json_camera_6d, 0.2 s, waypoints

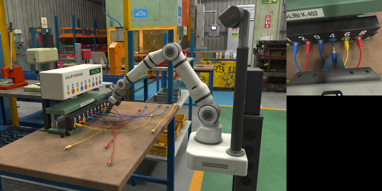R -235 104 1674, -51 79 35, 32 -21 92, 14. Base. Camera 1381, -1 -98 -22
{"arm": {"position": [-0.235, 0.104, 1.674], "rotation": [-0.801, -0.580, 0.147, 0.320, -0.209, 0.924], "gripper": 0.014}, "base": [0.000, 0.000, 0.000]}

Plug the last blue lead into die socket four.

{"arm": {"position": [-0.239, 0.104, 1.675], "rotation": [-0.802, -0.580, 0.147, 0.320, -0.209, 0.924], "gripper": 0.000}, "base": [0.000, 0.000, 0.000]}
